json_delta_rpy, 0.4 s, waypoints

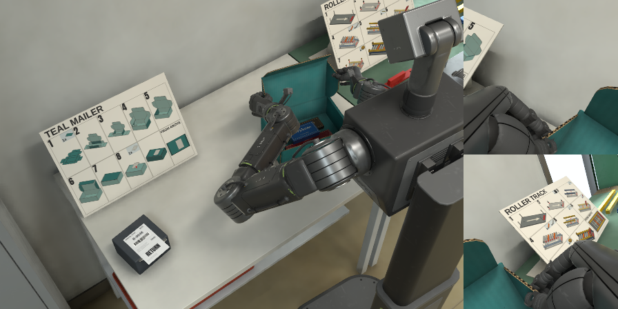R 527 -190 199, 81 36 -46, 41 -91 0, 0, tips 16 35 103, 18 47 107, 5 46 104, -10 45 100, -24 42 92. L 574 55 199, 63 -63 -46, -71 -70 -1, 0, tips 15 -34 104, 18 -46 107, 4 -45 104, -10 -41 100, -22 -41 91. Base. Camera -485 723 1391, 58 -29 -76, -50 -86 -5

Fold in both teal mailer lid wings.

{"right": {"position": {"x": -19.7, "y": 27.9, "z": -11.4}, "rotation": {"roll": 0.7, "pitch": -0.3, "yaw": 1.4}, "thumb": {"thumb_x": 2.8, "thumb_y": 34.4, "thumb_z": -23.8}, "index": {"index_x": -2.1, "index_y": -28.0, "index_z": -15.7}, "middle": {"middle_x": -0.9, "middle_y": -12.1, "middle_z": -6.1}, "ring": {"ring_x": 0.0, "ring_y": -3.2, "ring_z": 0.1}, "little": {"little_x": 0.5, "little_y": 0.1, "little_z": 0.0}}, "left": {"position": {"x": -28.8, "y": -18.7, "z": -12.1}, "rotation": {"roll": -0.7, "pitch": 0.0, "yaw": -1.5}, "thumb": {"thumb_x": 4.6, "thumb_y": -37.7, "thumb_z": -26.9}, "index": {"index_x": -3.0, "index_y": 27.2, "index_z": -14.3}, "middle": {"middle_x": 0.0, "middle_y": 11.6, "middle_z": -5.1}, "ring": {"ring_x": 0.0, "ring_y": 1.0, "ring_z": 0.0}, "little": {"little_x": 0.0, "little_y": -0.1, "little_z": 0.0}}, "base": {"forward": -0.3, "left": -0.2, "turn_left": 0.0}}
